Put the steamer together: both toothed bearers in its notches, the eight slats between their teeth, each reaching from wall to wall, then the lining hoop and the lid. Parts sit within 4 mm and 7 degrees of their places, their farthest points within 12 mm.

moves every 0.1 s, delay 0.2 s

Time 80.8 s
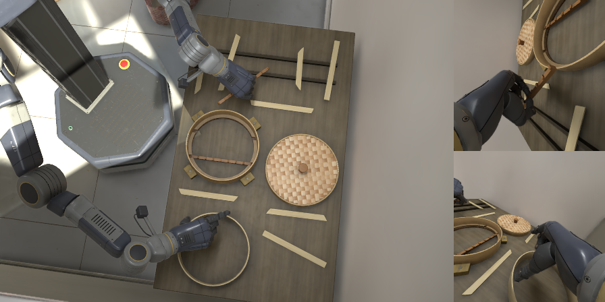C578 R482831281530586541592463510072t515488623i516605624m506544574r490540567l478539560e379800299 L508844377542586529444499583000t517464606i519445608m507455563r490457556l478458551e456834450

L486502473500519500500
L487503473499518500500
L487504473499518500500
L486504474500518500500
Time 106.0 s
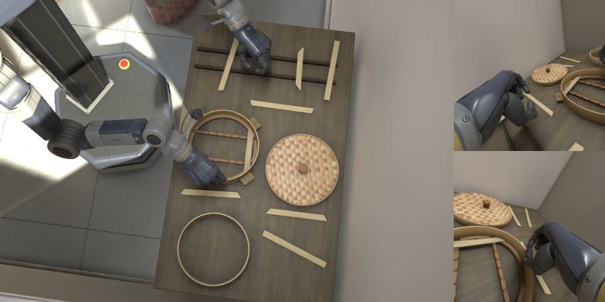C578 R489846313534594492563471428000t518538607i519553608m506543574r490540566l478539560e381836337 L515831386508586449423538552008t518470606i518437608m506457574r490460566l478461559e448828483

R499488500t500497500
R499488500
R499491500
R499494500
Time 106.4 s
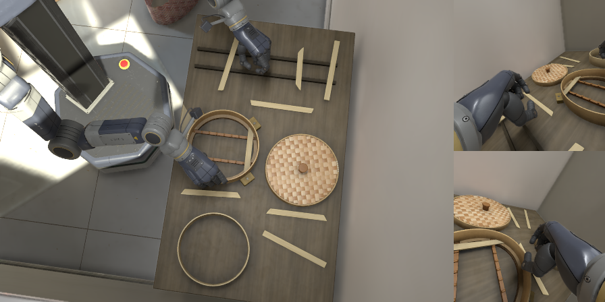C578 R489842313534594492563471428011t517529607i517566607m506543574r490540566l478539560e382835336 L515831386508586449423538552008t518470606i518437608m506457574r490460566l478461559e448828483

hold
hold
R498499498500498500500 L502501501501499501500t500502500i499498500
R497498496500496499500 L507504503502497501500
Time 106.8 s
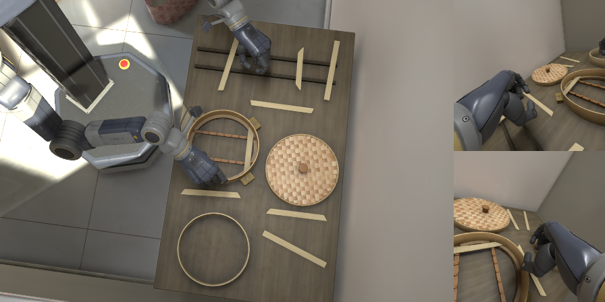C578 R489840313534594492563471428011t517528607i517566607m506543574r490540566l478539560e383834336 L515831386508586449423538552008t518470606i518437608m506457574r490460566l478461559e448828483

R497498493500494498500 L514508505503494502500
R496497489500491498500 L519512507505491504500
R495496485501487498500 L526516510507489506500
R494495483502484498500 L532520511507487507500
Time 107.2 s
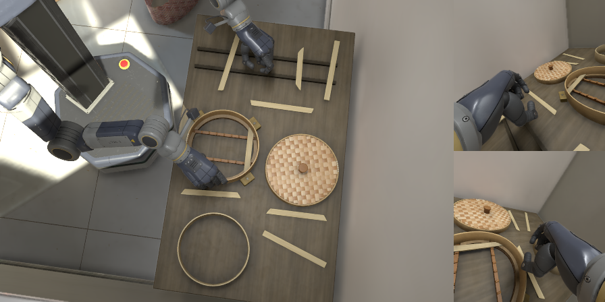C578 R488839310537593495569469434011t517528607i517566607m506543574r490540566l478539560e380835335 L521835388508589454417532547011t518472606i517435608m506457574r490460566l478461559e451827482

R494494481502483497500 L536522512507485508500
R494494480502482497500 L536522513508485508500e525487489
R494495480502482497500 L536521513507486508500e526485489
R495494481502482497500 L534520513506487508500e524486486
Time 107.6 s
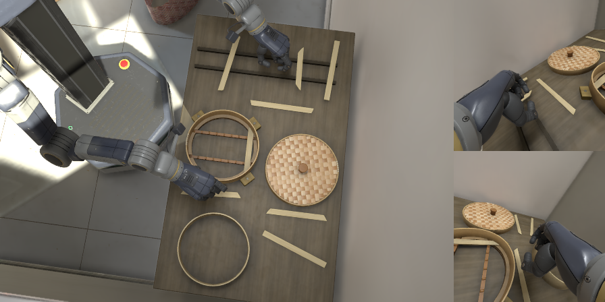C578 R486837303539592508582469453011t517528607i517566607m506543574r490540566l478539560e376833328 L537845394505594466406516531011t518472606i517435608m506457574r490460566l478461559e460823477

R495494481502482497500 L529517511505488507500
R494494481502482497500 L523513509504490506500
R494494481503482498500 L516509506503494504500
R495493481503482498500 L509506504502496502500
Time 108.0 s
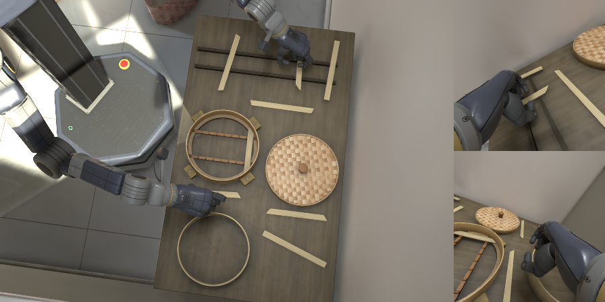C578 R485835295539590519590466472011t517528607i517566607m506543574r490540566l478539560e376828319 L549852399500596473401504516011t518472606i517435608m506457574r490460566l478461559e469818472

R496494482502482498500 L504502502501498501500
R496494483502484498500
R496494486502486498500
R496496489502489498500
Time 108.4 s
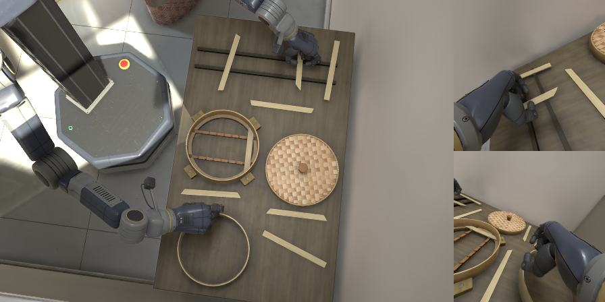C578 R483833287535588533593465496011t517528607i517566607m506543574r490540566l478539560e381818311 L553855400497597475401500511011t518472606i517435608m506457574r490460566l478461559e471816470

R497497493502492499500
R498498496501495500500
hold
R499499500
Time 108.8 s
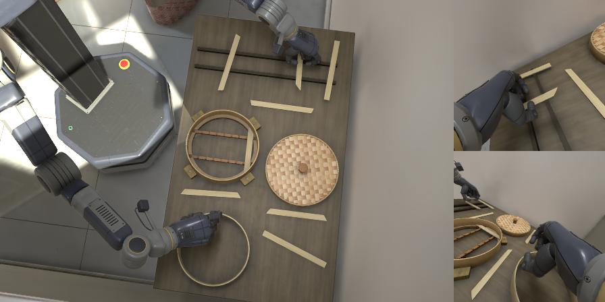C578 R482831283531586541592463509011t517528607i517566607m506543574r490540566l478539560e386809307 L553855400497597475401500511011t518472606i517435608m506457574r490460566l478461559e471816470

hold
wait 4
R499500502
hold
R499499501
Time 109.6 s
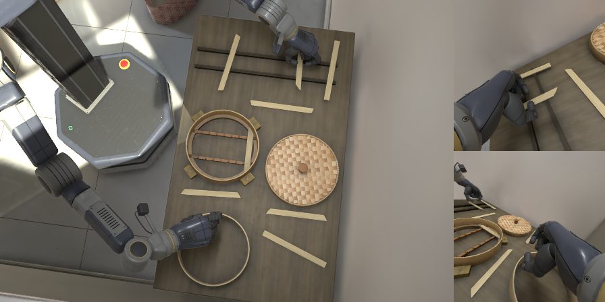C578 R482831283530586541592463510011t517528607i517566607m506543574r490540566l478539560e386809307 L553855400497597475401500511011t518472606i517435608m506457574r490460566l478461559e471816470

hold
hold
L499502501
L499506501
L499511501501501500500
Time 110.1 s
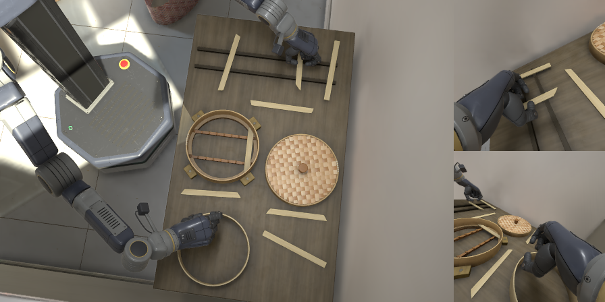C578 R482831283530586541592463510011t517528607i517566607m506543574r490540566l478539560e386809307 L553855400497597475401500511011t518472606i517435608m506457574r490460566l478461559e471817470

L499513500
L499513500
L499510500
L499507501
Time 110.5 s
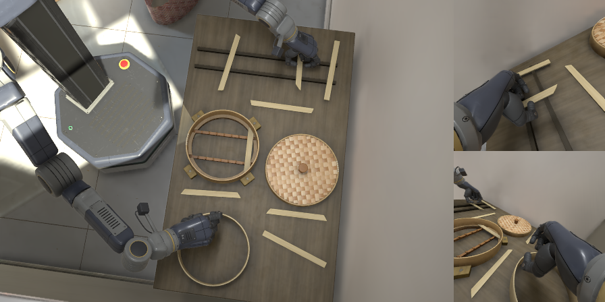C578 R482831283530586541592463510011t517528607i517566607m506543574r490540566l478539560e386809307 L553860401497597476401500512011t518472606i517435608m506457574r490460566l478461559e470818469

L499504501
hold
hold
Lt500496500i501504500
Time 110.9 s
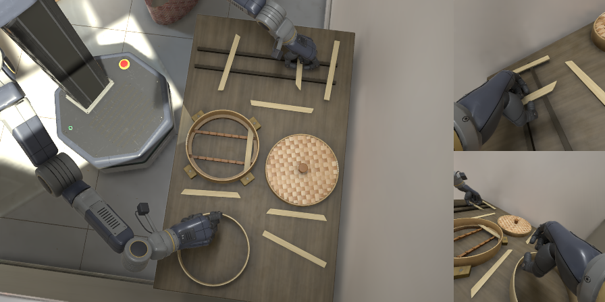C578 R482831283530586541592463510011t517528607i517566607m506543574r490540566l478539560e386809307 L553863401497597476401500512011t518472606i517435608m506457574r490460566l478461559e469819469

Lt500495500i501505500
Li501505500
Li500505500
L499499500t500501500i500501499
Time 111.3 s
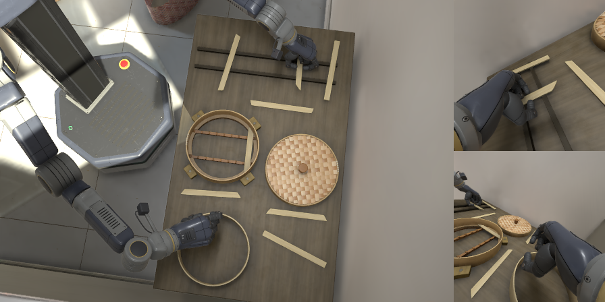C578 R482831283530586541592463510011t517528607i517566607m506543574r490540566l478539560e386809307 L553863401497597476401500512005t518468607i518439609m506457574r490460566l478461559e469819469

Lt500501499i500502498m500500499r500500499l501500499
Lm500500497r500500497l501500498
Lt500499499i500503499l501500497
Lm500500497r500500497
Lm500500497l500499498
Lr500499498
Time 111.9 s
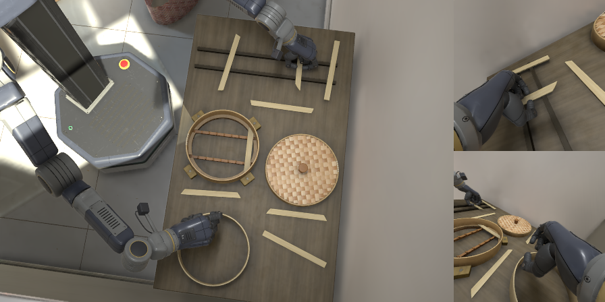C578 R482831283530586541592463510011t517528607i517566607m506543574r490540566l478539560e386809307 L553863400497597476401500512005t518469606i518440607m506457571r490460563l479461557e469819469

L499499500
L498497499
L495494497
L490490493501500502500e504494500
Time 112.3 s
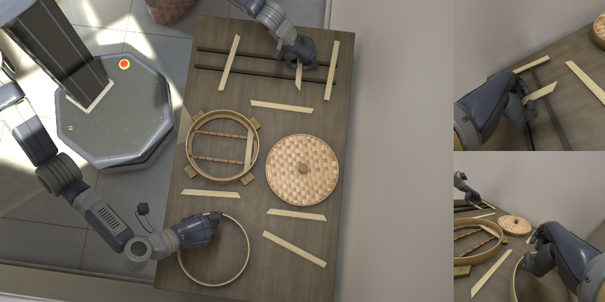C578 R482831283530586541592463510011t517528607i517566607m506543574r490540566l478539560e386809307 L553863400497597476401500512005t518468606i518440608m506457569r491459561l479460555e469819469

L483487489501500504500
L475483482501500506500
L469482477501500508500
L464481472502501509500e511492488
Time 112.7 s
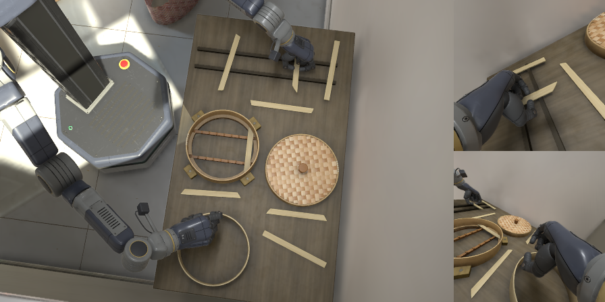C578 R482831283530586541592463510011t517528607i517566607m506543574r490540566l478539560e386809307 L547858396493597477401496512005t518468606i518440608m506457569r491459561l479460555e470818468

L461481470502501510500e513491485
L459482470502500511500e512491482
L459482470502500511500e511491479
L459484470502501510500e511492476
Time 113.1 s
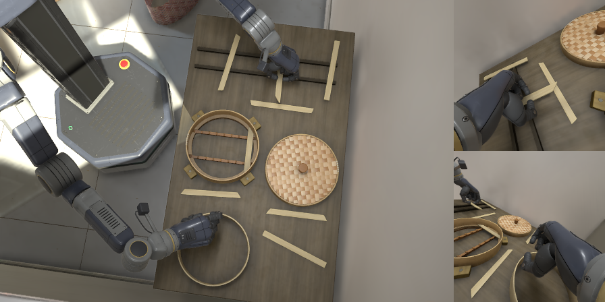C578 R482831283530586541592463510011t517528607i517566607m506543574r490540566l478539560e386809307 L529850382477595480403479512005t518468606i518440608m506457569r491459561l479460555e475815462

L459486469502501510500e509493475
L459490469502501510500e507494473
L459494469501501511500e505495471
L458498469501500511500e502498470
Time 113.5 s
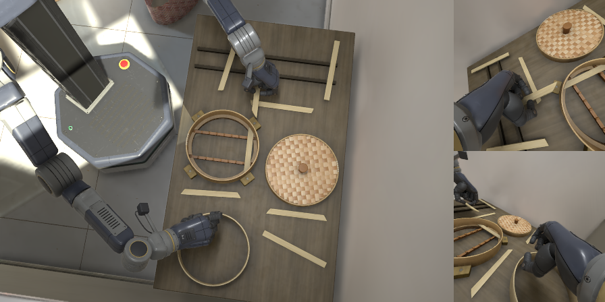C578 R482831283530586541592463510011t517528607i517566607m506543574r490540566l478539560e386809307 L513844370465592482406467512005t518468606i518440608m506457569r491459561l479460555e479812452

L458500469502500510500e500498469
L457502469502501510500e498499468
L458502469501501510500e497499468
L460504471501501510500e495499470
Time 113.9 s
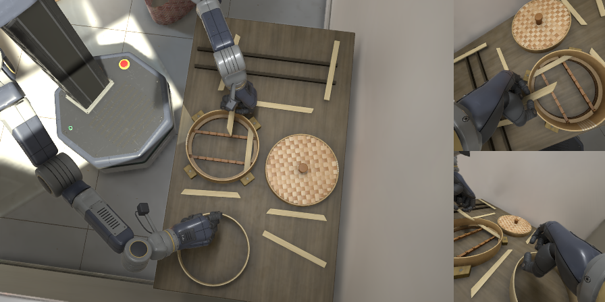C578 R482831283530586541592463510011t517528607i517566607m506543574r490540566l478539560e386809307 L492843354449585485414450511005t518468606i518440608m506457569r491459561l479460555e479811439

L464505473502501509500
L471506479501500508500
L478506485501500507500
L487506491501500505500
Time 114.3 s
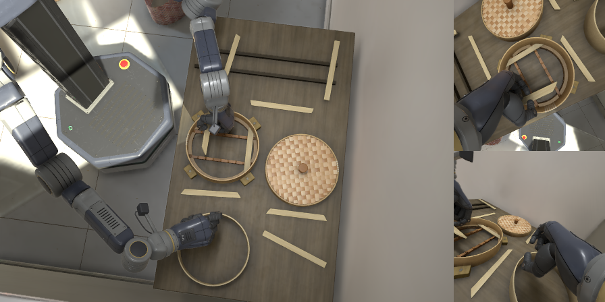C578 R482831283530586541592463510011t517528607i517566607m506543574r490540566l478539560e386809307 L477845343439578488421440511005t518468606i518440608m506457569r491459561l479460555e476811427

L493505496
L497502499499500501500
hold
hold
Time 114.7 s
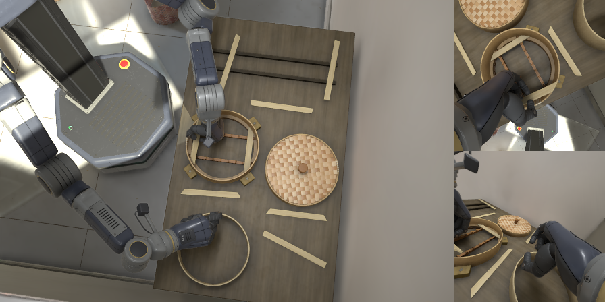C578 R482831283530586541592463510011t517528607i517566607m506543574r490540566l478539560e386809307 L472848339434574489425435510005t518468606i518440608m506457569r491459561l479460555e475812424

hold
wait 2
L501500502
hold
hold
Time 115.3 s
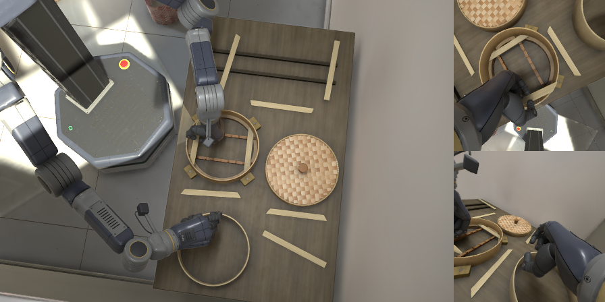C578 R482831283530586541592463510011t517528607i517566607m506543574r490540566l478539560e386809307 L472848339434574488425435511005t518468606i518440608m506457569r491459561l479460555e475812424

hold
L499501502499499500500
L499504502497498501500
L500511501497497501500
L500517501497497500500
